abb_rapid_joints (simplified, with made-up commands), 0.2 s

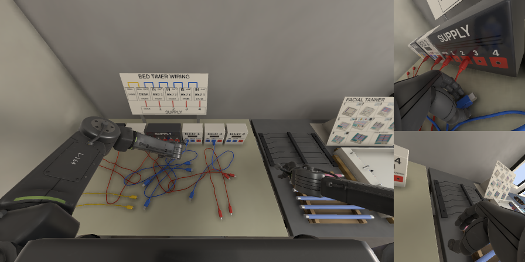R joints 78 87 -124 131 12 -65 124, 359 -380 133, 10 10 -99, 71 -71 0, 27, tips 13 19 104, 17 59 105, 3 59 105, -11 59 102, -23 62 91. L joints 75 18 -130 82 45 -71 155, 516 164 19, 12 -7 -99, -50 -87 0, 27, tips 13 -20 104, 18 -59 105, 4 -59 106, -10 -60 102, -23 -61 91. Torso joints 840. Base. Head 0 50. Camera 130 -1 705, 64 0 -77, 0 -100 0
T_ROB_R: MoveAbsJ [78.4,87.4,-124.4,131.4,12.2,-64.6,123.7], v10, fine, tool0;
T_ROB_R: g_MoveTo 27.4;
T_ROB_R: Set_thumb [12.7,19.4,104.2];
T_ROB_R: Set_index [17.5,59.3,105.5];
T_ROB_R: Set_middle [3.2,59.5,105.1];
T_ROB_R: Set_ring [-10.7,59.5,102.3];
T_ROB_R: Set_little [-22.7,61.5,91.4];
T_ROB_L: MoveAbsJ [75.0,18.4,-129.9,82.5,45.2,-71.4,155.1], v10, fine, tool0;
T_ROB_L: g_MoveTo 26.9;
T_ROB_L: Set_thumb [12.7,-19.6,104.3];
T_ROB_L: Set_index [17.7,-59.2,105.2];
T_ROB_L: Set_middle [3.6,-59.1,105.6];
T_ROB_L: Set_ring [-10.4,-59.8,102.0];
T_ROB_L: Set_little [-23.3,-61.0,91.5];
Set_torso [839.7];
Set_base [0.0,0.0,0.0];
Set_head [0.1,50.3];

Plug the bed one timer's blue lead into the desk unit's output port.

T_ROB_R: MoveAbsJ [78.5,87.5,-124.4,131.5,12.3,-64.6,123.6], v10, fine, tool0;
T_ROB_R: g_MoveTo 27.7;
T_ROB_R: Set_thumb [12.7,19.5,104.2];
T_ROB_R: Set_index [17.4,60.1,105.7];
T_ROB_R: Set_middle [3.2,59.6,104.8];
T_ROB_R: Set_ring [-10.7,59.2,102.0];
T_ROB_R: Set_little [-22.7,60.7,91.7];
T_ROB_L: MoveAbsJ [73.4,18.7,-128.6,81.4,43.6,-71.5,154.6], v40, fine, tool0;
T_ROB_L: g_MoveTo 26.8;
T_ROB_L: Set_thumb [12.7,-19.7,104.3];
T_ROB_L: Set_index [17.6,-59.1,105.2];
T_ROB_L: Set_ring [-10.3,-59.8,102.3];
T_ROB_L: Set_little [-23.4,-61.1,91.7];
Set_head [0.0,50.3];
